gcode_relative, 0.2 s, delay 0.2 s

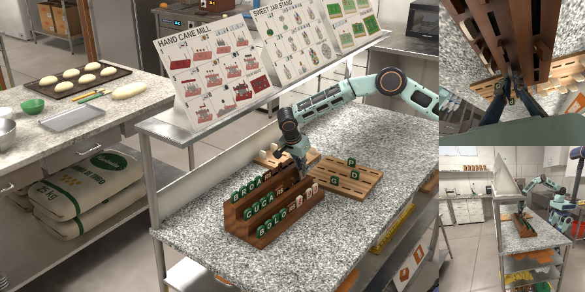R 622 95 116, -2 -41 -91, 100 -4 0, 8. Base. Camera -133 1433 1046, 58 -66 -48, -76 -64 -4

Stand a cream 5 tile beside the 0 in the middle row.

G91 G1 X0.0 Y0.0 Z1.8 A0.0 B0.0 C0.0 S22.6
